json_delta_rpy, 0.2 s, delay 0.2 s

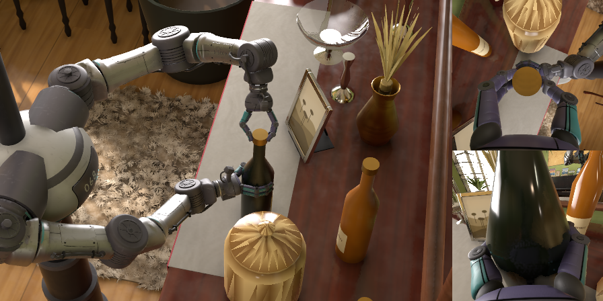R 429 205 155, 84 54 0, 54 -84 1, 57, tips 0 -34 96, 8 35 96, -8 35 96. L 418 199 291, 15 -48 -87, -96 -29 0, 24, tips 0 18 96, 8 -17 96, -8 -18 96. Camera 578 -795 1441, -15 63 -77, 98 22 0

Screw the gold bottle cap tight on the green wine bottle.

{"right": {"position": {"x": 0.0, "y": -0.1, "z": 0.0}, "grip": 0.51}, "left": {"position": {"x": 0.0, "y": -0.1, "z": 0.0}, "rotation": {"roll": -0.1, "pitch": -0.1, "yaw": -0.6}, "grip": 0.11}}
